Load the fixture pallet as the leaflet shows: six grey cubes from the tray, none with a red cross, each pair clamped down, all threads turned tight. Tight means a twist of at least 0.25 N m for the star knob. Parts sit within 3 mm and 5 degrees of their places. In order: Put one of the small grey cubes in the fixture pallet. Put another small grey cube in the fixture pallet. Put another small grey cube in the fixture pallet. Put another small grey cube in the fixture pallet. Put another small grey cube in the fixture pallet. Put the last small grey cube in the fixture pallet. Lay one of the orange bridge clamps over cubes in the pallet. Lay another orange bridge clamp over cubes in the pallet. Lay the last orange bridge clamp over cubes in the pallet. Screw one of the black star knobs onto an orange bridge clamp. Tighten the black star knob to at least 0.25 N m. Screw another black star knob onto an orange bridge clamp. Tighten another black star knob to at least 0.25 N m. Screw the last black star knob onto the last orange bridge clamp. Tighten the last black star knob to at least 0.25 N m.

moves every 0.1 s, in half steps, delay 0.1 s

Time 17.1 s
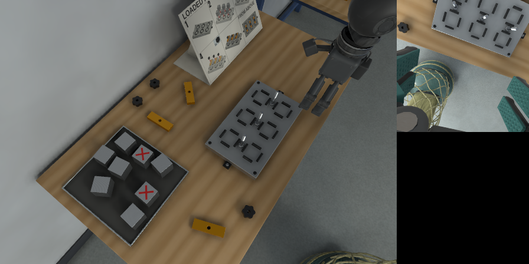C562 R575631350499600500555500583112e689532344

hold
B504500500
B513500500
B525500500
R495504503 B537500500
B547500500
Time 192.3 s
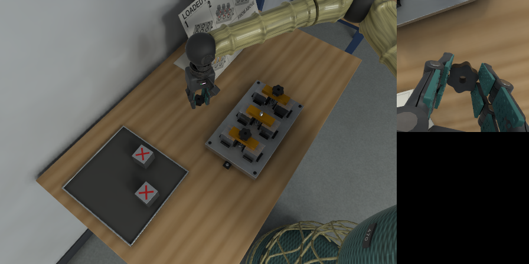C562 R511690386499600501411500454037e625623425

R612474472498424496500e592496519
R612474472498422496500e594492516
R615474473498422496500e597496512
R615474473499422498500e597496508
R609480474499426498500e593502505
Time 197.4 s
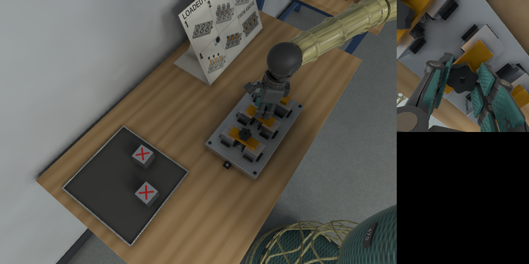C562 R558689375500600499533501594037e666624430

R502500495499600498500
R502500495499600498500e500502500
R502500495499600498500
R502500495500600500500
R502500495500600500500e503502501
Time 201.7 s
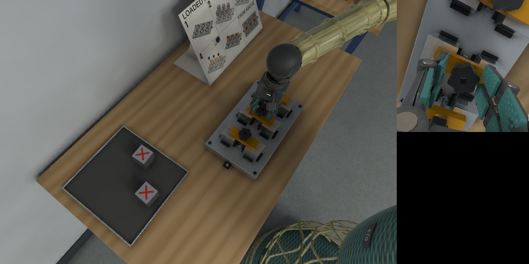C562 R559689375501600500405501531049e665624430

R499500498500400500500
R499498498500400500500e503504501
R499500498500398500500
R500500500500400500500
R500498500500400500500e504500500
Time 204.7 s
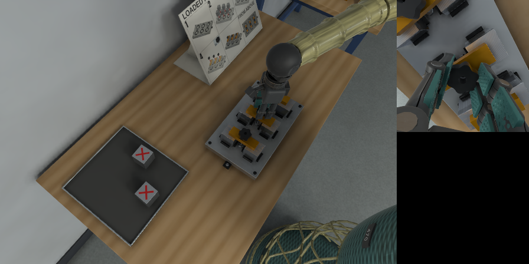C562 R558689375501600499516501599035e665623430

R501500497500602500500
R501500497500600500500e502500499
R501500497500600500500
R500500496500600500500e503504501
R500500496500600500500
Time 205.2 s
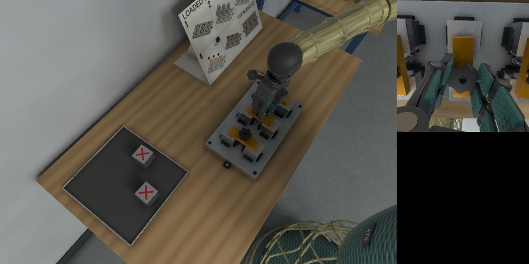C562 R558689375499600499589501545035e666623429

R500500496500602500500
R500500496500602500500e500502500
R500500496500600500500
R500500496500588500500
R500500496500550500500
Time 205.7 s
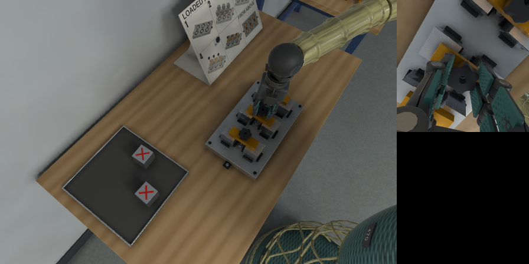C562 R559689375499600500589501454035e666622429

R500500496500516500500
hold
hold
R499498498500500500500
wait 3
R499500498
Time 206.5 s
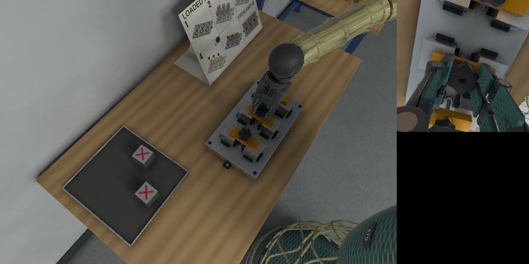C562 R559689375499600500581501441035e666622429

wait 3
R501500497500498500514
R500500496500490500500
R499498498500456500500
R499498498500420500500e500500500
R500500500500402500500
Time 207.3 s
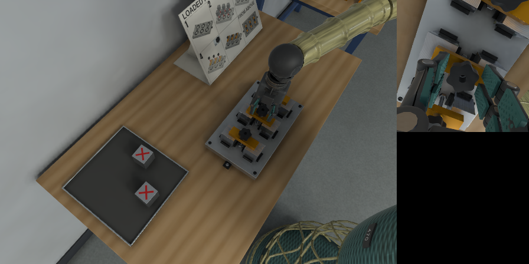C562 R559689375499600499595501470049e666622429

R500500500499400498500e498504501
R499498498500400500500
R499500498500400500500e498504501
R499500498500398500500
R500500500500398500500e498504501
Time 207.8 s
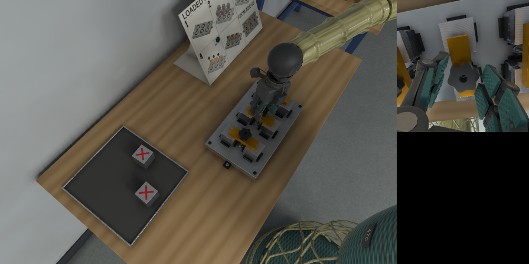C562 R559689375500600498580501560049e666622429

R500498500500400500500
R501500497500400500500e496504500
R499500498500400500500
R500500500502400499500e496502500
R500498500502400499500
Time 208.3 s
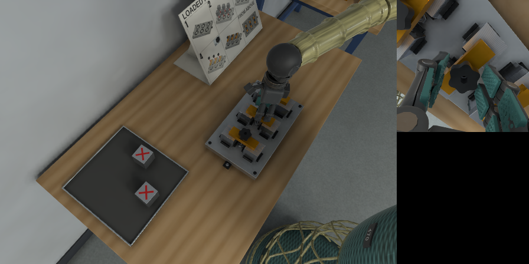C562 R559689375501600499498501600049e665623430

R499498498500400500500e498504501
R499498498500400500500
R499502498500398500500
R499500498500398500500e500502500
R500498500500400500500
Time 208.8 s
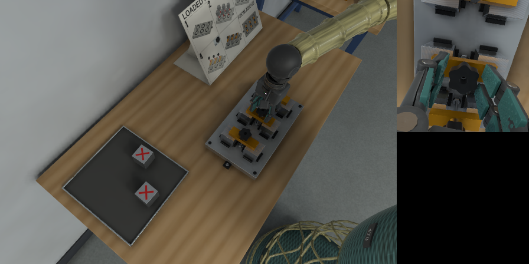C562 R558689375501600501417501556049e664623430

R500500500500400500500e503508501
R499498498500400500500
R499500498500400500500
R499500498500400500500e502500499
R502500499500400500500
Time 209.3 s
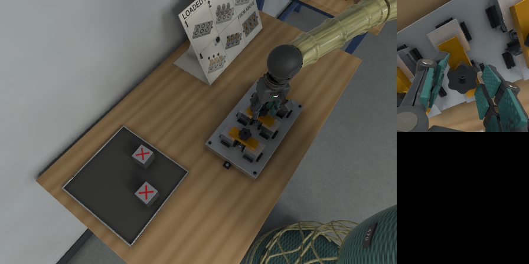C562 R558689375500600501406500466049e665623430

R500500500500398500500e502504499
R499498498500398500500
R499500498499400498500e500504500
R500498500500412500500
R500500500500428500476
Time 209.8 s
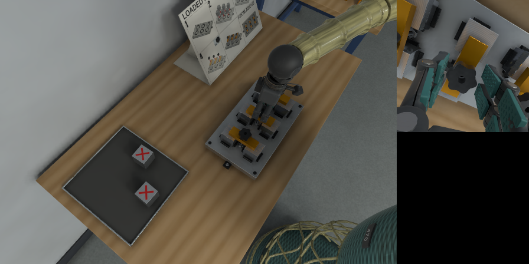C562 R558689375499600501470500405049e666624430

R499498498500454500500e501506502
hold
R501500497500512500500
R501500497500540500500
R501500497500566500500
